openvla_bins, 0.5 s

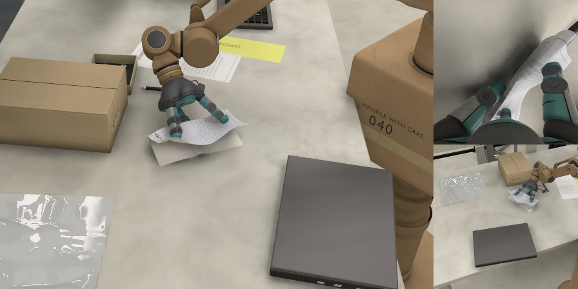R -57 -38 1457, 39 92 -9, 38 -25 -89, 82, tips 0 -11 120, 65 37 122, -60 35 125. Camera 910, 4 -78 -62

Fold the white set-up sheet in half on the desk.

128 128 128 128 128 128 184 128 128 128 132 130 125 122 131 125
